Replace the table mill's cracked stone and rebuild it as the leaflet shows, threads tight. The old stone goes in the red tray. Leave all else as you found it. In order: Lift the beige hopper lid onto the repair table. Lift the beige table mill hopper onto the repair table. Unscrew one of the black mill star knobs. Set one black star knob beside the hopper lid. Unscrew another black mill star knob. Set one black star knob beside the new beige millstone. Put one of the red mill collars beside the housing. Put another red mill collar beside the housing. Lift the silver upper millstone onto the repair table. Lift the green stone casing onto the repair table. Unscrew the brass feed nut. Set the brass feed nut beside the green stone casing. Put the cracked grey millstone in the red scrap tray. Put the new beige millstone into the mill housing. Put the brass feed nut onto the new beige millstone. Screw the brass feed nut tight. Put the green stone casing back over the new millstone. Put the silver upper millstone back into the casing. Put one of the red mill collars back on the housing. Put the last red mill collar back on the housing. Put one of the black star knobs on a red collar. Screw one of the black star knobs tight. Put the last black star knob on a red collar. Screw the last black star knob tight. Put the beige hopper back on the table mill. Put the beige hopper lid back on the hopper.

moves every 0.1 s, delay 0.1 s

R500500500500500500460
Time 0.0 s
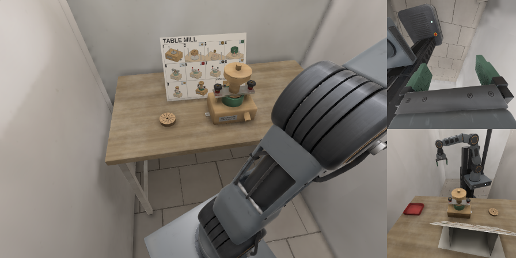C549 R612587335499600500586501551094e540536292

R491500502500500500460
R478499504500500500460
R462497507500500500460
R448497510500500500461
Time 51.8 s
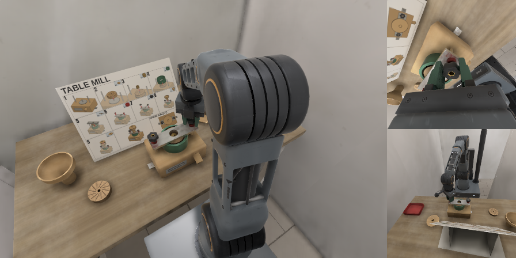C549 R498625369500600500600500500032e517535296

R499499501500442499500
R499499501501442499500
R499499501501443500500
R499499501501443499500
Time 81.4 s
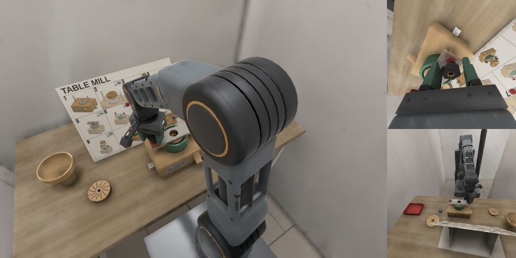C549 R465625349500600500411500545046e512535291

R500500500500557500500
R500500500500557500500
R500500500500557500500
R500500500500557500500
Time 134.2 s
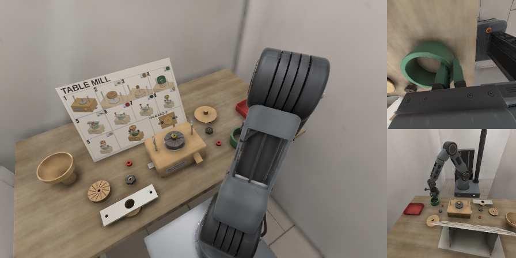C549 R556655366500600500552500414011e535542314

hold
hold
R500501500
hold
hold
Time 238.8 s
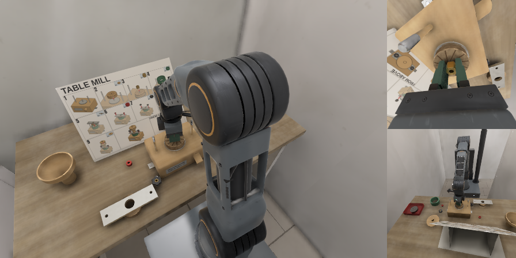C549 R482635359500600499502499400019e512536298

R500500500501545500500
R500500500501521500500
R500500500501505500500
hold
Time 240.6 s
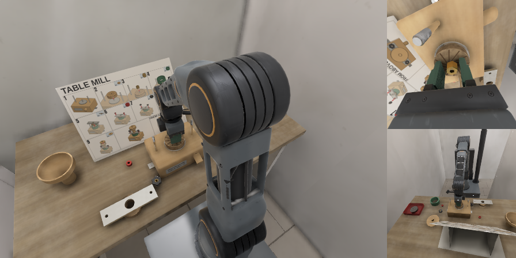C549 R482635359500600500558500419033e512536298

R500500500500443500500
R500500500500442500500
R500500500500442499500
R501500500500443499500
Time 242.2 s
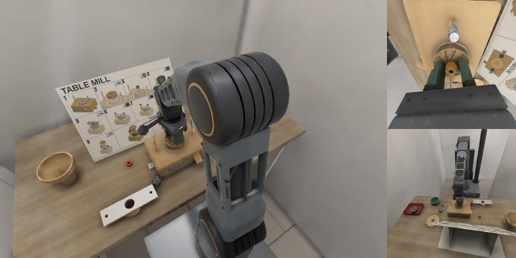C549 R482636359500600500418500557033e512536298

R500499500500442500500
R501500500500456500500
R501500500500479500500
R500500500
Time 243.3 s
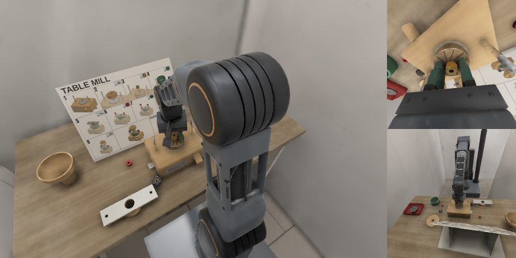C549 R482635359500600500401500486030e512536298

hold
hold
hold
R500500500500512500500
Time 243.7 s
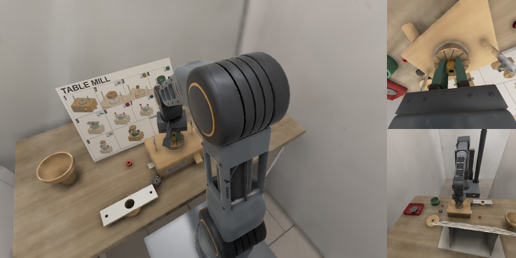C549 R482635359500600500401500486019e512536298

R500500500500533500500
R500500500500548500500
R500500500500552500500
R500500500500552500500
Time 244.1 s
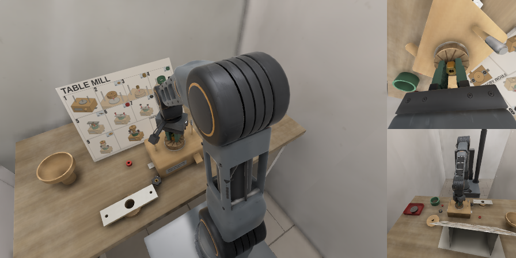C549 R482635359500600500412500547019e512536298

R500500500500552500500
R500500500500552500500
R500500500500552500500
R500500500500553501500
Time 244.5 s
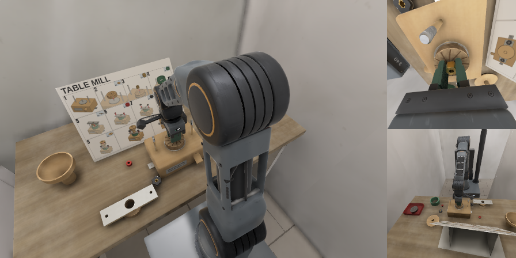C549 R482635359500600500482500598019e512536298

R500500500500553501500
R500500500500552500500
R499500500500552501500
R499500500501552501500
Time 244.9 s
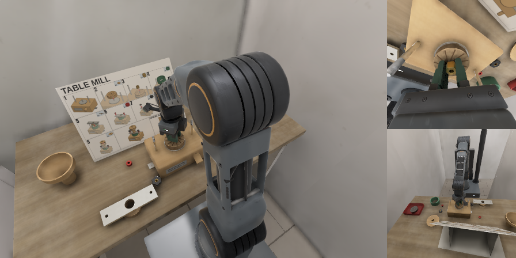C549 R482636359500600500549500587019e512536298

R500500501501552500500
R500500501500553501500
R500500501500553501500
R500500501501552500500
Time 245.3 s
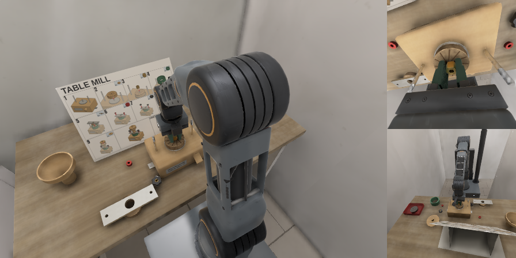C549 R482636359500600500597500526019e512536298

R500500501501552500500
R500500501501552500500
R500500501501552500500
R500500501501544500500
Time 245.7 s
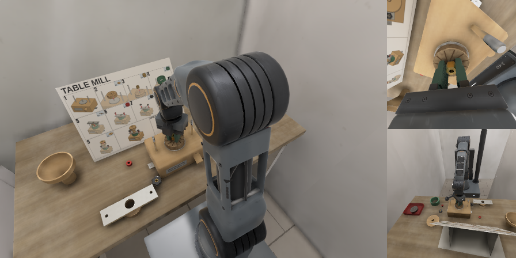C549 R482636359500600500586500449019e512536298

R500500501501529500500
R500500501501519500500
R500500501501515500500
R500500501501515500500
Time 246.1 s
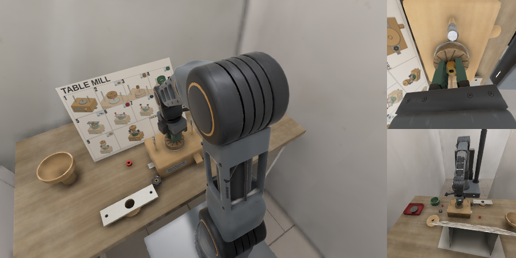C549 R482636359500600500563499422019e512536298

R500500501501515500500
R500500501501515500500
R500500501501515500500
R500500501501515500500
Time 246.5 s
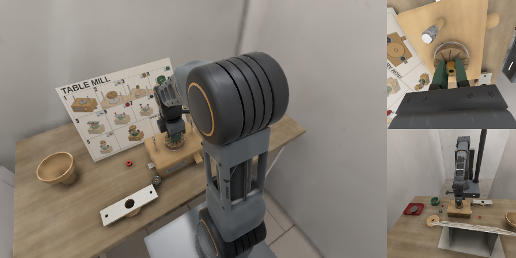C549 R482636359500600500542500409019e512536298

R500500501501515500500
R500500501500514500500
R500500500500510500500
R500500500500507501500
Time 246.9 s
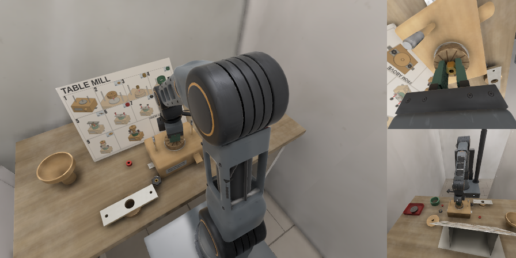C549 R482636359501600500527500404019e512536298

R500500500500499500500
hold
hold
hold
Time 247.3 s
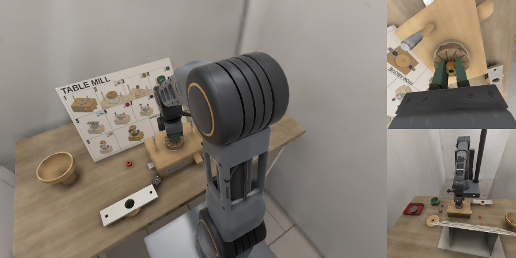C549 R482636359500600500527500404019e512536298

hold
R500500500500499500513
hold
hold
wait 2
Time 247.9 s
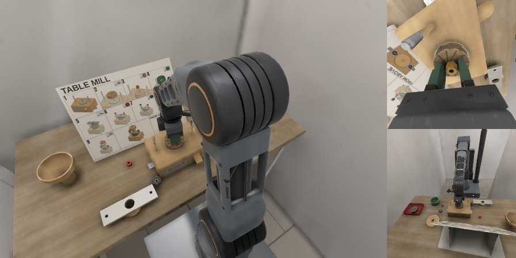C549 R482636359500600500528500404032e512536298

hold
R500498500
R500490500
R500479500
R501467500
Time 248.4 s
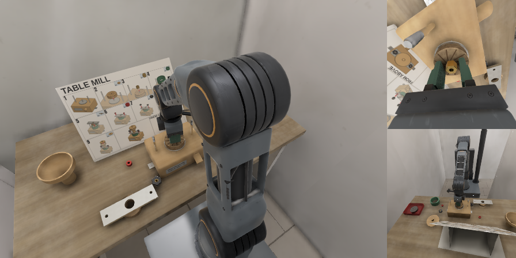C549 R482633359500600500528500404032e514535295

R504460501
R518465502500499500500
R534477503500497500500
R546495503500496500500
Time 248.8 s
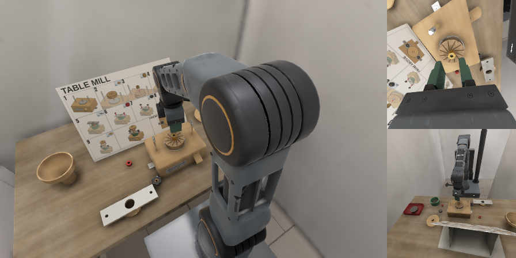C549 R487617360500600500529500404032e518534287

R553509504500495499500
R556515504499494499500
R557517504499494499500
R557517504500493499500
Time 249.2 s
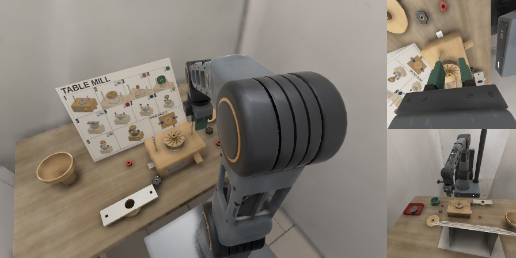C549 R510621361500600499537500407032e520534287

R557517505500493499500
R557516505500494499500
R557516504500494499500
R556518504500494499500
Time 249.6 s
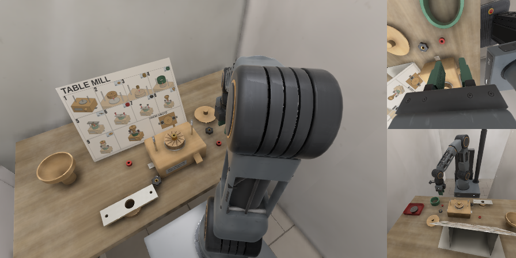C549 R535627364500600500546500411032e524534293

R552521504500494500500
R540527503500496500500
R527532502501498499500
R513528501
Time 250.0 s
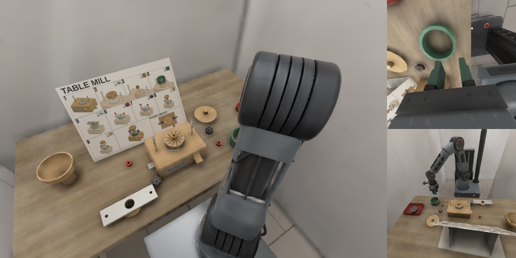C549 R554637365499600500552500414032e530537303

R505521500500499499500
R501511500
R500504500
hold
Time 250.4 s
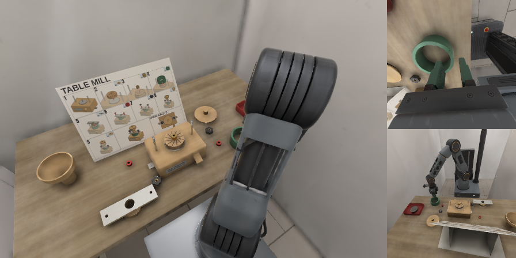C549 R556645366500600500553500415032e532539307

hold
hold
R500508500
R500516500500501500500
R500519501
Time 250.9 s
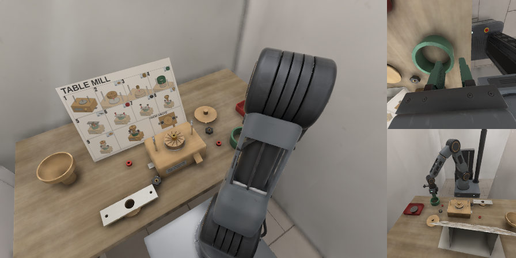C549 R556648365500600500552500415032e533540309

R500518501
R500515500
R500511500
R500506500
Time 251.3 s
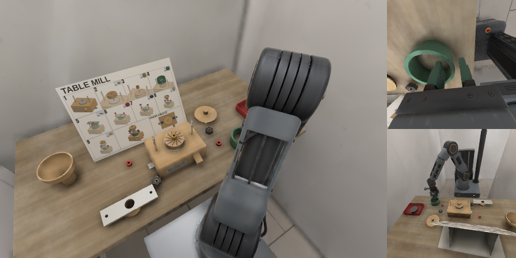C549 R556655366500600500552500415032e535542313

hold
hold
hold
R500500500500500500468
hold
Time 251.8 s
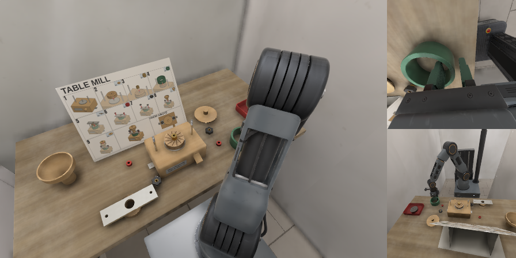C549 R556656366500600500552500415031e535542314

hold
hold
hold
hold
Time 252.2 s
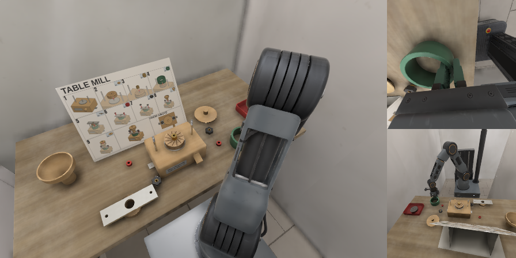C549 R556656366500600500552500415012e535542314

R500494500
R500485500
R500473500
R500460500
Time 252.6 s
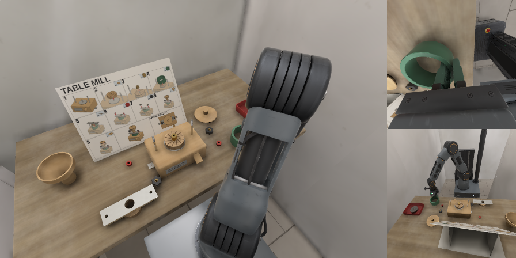C549 R556649366500600500552500415012e533540310

R499452500
R498450499
R489453498
R474458494
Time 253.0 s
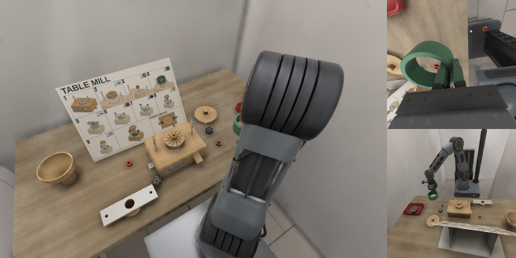C549 R554628365500600500552500415012e527535297

R458466491
R446477488
R440484487
R438485487
